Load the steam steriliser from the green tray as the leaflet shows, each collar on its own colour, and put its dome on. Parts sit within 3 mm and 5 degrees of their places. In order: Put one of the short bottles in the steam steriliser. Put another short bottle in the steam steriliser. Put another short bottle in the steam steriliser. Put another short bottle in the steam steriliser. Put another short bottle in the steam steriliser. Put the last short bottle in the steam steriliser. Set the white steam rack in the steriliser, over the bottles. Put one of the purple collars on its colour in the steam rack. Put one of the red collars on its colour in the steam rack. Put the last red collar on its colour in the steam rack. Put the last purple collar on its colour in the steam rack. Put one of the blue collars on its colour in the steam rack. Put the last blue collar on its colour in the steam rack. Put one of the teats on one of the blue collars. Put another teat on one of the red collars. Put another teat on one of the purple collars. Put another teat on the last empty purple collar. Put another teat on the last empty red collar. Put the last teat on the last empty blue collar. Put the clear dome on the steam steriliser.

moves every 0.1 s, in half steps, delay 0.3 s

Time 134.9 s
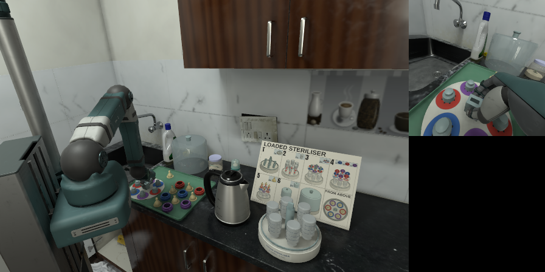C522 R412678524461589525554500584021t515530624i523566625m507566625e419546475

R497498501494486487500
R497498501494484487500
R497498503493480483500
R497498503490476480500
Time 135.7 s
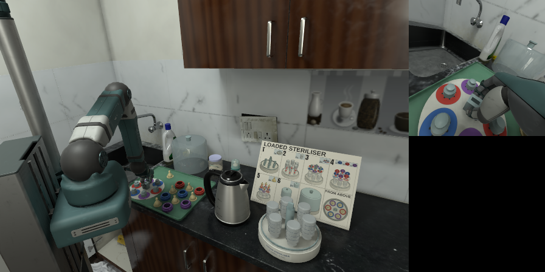C522 R411678524477597508531499595020t516530624i523566625m507565625e418542474

R496498501497470478500
R496500501497470478500t499512496
R496500501499470479500
R496500499500470479500
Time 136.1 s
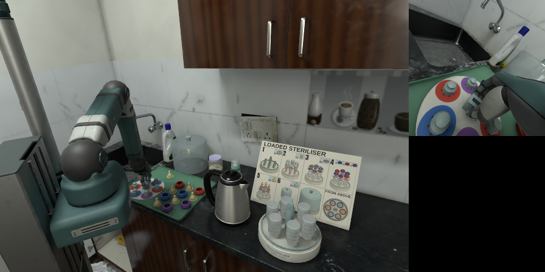C522 R411678524490599502513500599020t517530624i523566625m507565625e417541473

R496500499500470479500
R496500499501468477500
R496500499503468478500
R496500499505470478500t498511497
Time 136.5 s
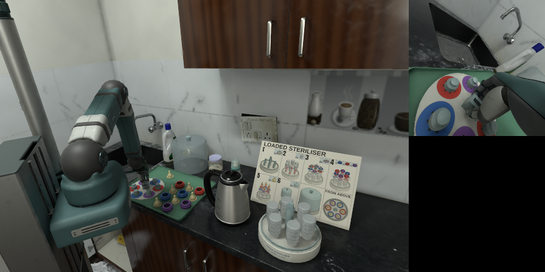C522 R411678524507600501488500599020t517531624i523567625m507565625e415540473

R497500497507470479500
R497500497507470479500
R497502497507470477500
R497502497509470478500
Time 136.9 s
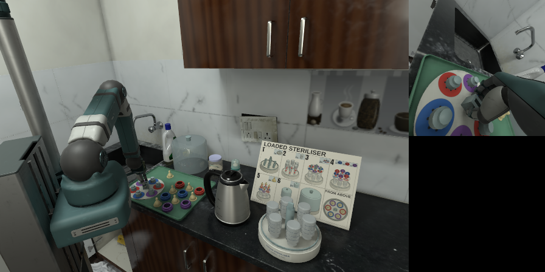C522 R411678524520598507469499595021t516530624i523567625m507565625e414540473

R497502495511472478500
R498502493513474479500
R498502493516474478500
R497502495518474478500
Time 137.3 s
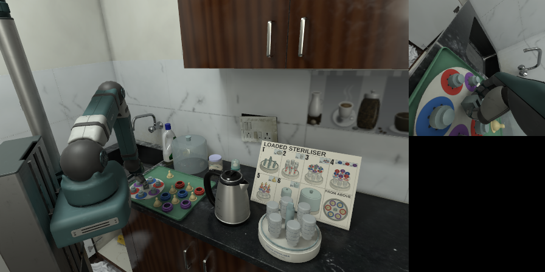C522 R410678524533592519449500586021t516530624i523567625m507565625e412542474

R497502495518476476500
R499504496518476476500
R499504496520478477500
R500504494521480480500
